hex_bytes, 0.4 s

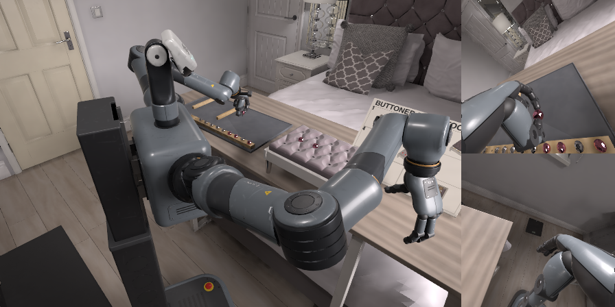R 405 524 512, -16 89 42, 34 45 -83, 96, tips 17 -13 122, 29 102 125, 6 107 124, -18 107 121. L 42 633 1257, 0 100 1, -37 0 -93, 7, tips 17 -30 107, 25 -61 108, 6 -45 64, -14 -43 56. Base. Camera 767, -1 56 83, 100 2 0

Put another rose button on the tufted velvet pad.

800800800800800800000800800800800800800800800800800800800C8893570580A801AB7FFF800800800800800800800800800800800800800800800
